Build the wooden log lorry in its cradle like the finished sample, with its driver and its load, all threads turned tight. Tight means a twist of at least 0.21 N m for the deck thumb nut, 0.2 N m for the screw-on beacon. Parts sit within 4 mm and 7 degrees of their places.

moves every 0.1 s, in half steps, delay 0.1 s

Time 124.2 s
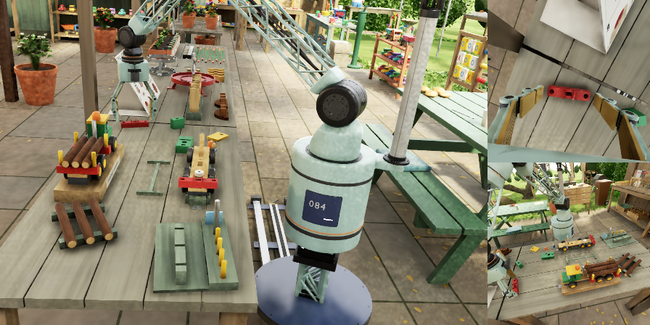C524 R394659710501600500594499534132e475499667

R500520500
R502510500
hold
hold
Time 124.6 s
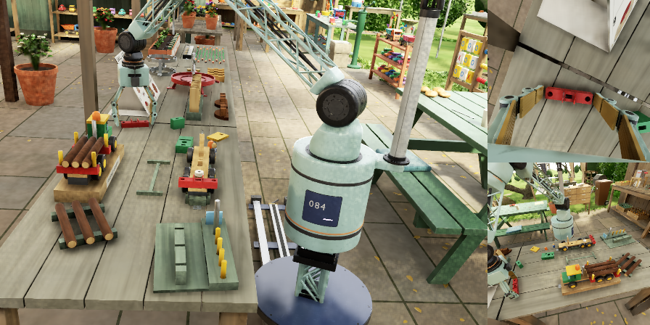C524 R394663710500600500594500534132e473501668

R500500500500500502460
R500500500500500500460
R500500500500500500460
hold
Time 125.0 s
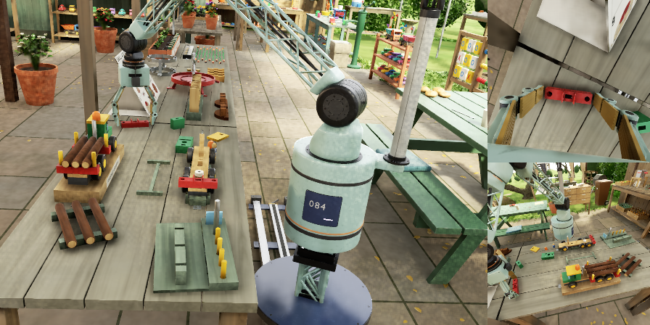C524 R394663710500600500594500534128e474501668

R500500500500500500460
R500500500500500500490
R500500500500500500490
R500500500500500500490
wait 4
R500482498
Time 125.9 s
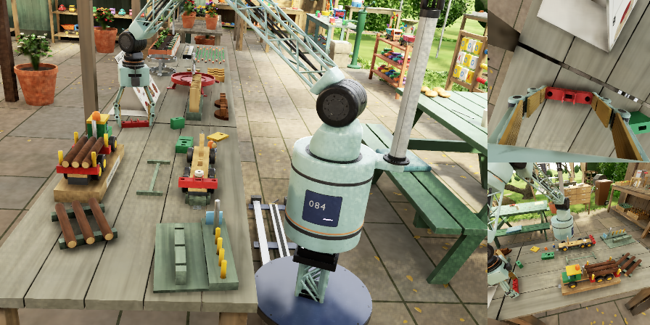C524 R394663710500600500594500534114e473501668

R503464494
R514442478
R527432462500502500500
R540430442500504500500
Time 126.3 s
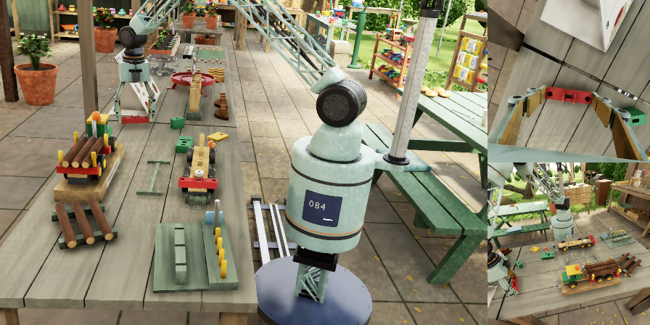C524 R395656708500600500594500534114e477496666

R547442429498506498500
R552456422499506496500
R555464416499506496500
R557470414497506495500
